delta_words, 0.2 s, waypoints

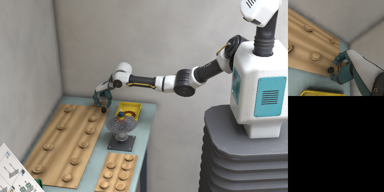R -197 1162 1831, 0 100 0, -93 0 38, 34, tips 15 22 124, 24 71 125, 6 71 125, -10 40 66, -21 39 59. Base. Camera 1208, 0 52 85, 100 0 0

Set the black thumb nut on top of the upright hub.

R down 15 tipaway 0 close 1t500500500i500500500m500500500r500499500l501500499 B500500500
